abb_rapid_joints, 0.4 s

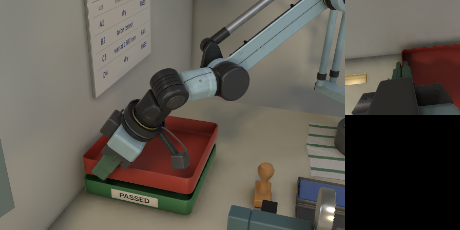R joints 0 52 120 -29 67 46, 596 -99 967, 38 -44 -81, -67 -74 9, 7. Camera 760 482 1374, -41 -79 -45, -89 46 1
MoveAbsJ [0.5,51.8,119.7,-28.5,67.2,45.6], vmax, fine, tool0;
g_MoveTo 6.7;

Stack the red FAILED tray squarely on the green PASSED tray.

MoveAbsJ [0.4,53.5,120.7,-28.5,67.5,45.5], vmax, fine, tool0;
g_MoveTo 0.0;
